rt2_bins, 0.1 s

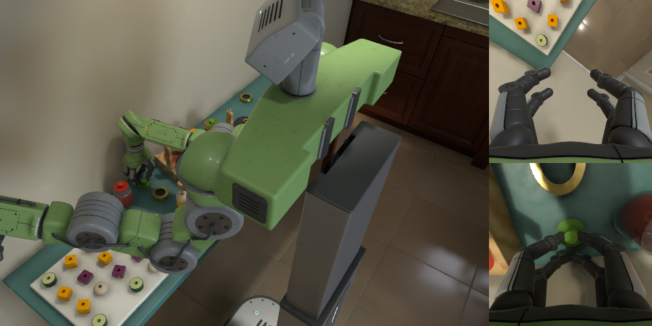R 630 -45 24, 5 0 -100, 16 99 1, 14, tips 19 -14 146, 18 16 146, -18 5 142, -18 -5 142. L 525 519 252, 0 0 -100, -59 81 0, 59, tips 18 37 146, 18 -38 146, -18 -37 146, -18 37 146. Base. Camera -250 603 1131, 39 -59 -70, -82 -58 3

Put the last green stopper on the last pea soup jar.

0 128 128 133 128 128 128 255 128 127 128 128 128 128 128 129 128 128 128 128 128 128 128 128 128 128 135 128 128 128 128 128 128 128 128 128 128 128 128 128 128 128
